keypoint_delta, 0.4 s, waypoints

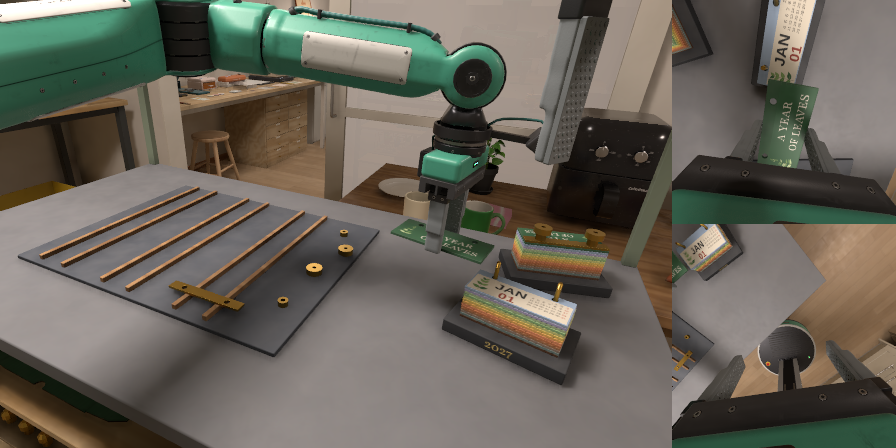R 159 53 179, 0 100 0, 51 0 -86, 110. L 158 252 505, -1 100 0, -59 -1 -81, 57. Base. Camera 387, 2 43 90, 100 -4 0

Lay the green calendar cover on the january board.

R500500500500499499500500499 L587504456506499511498499489 B500500500
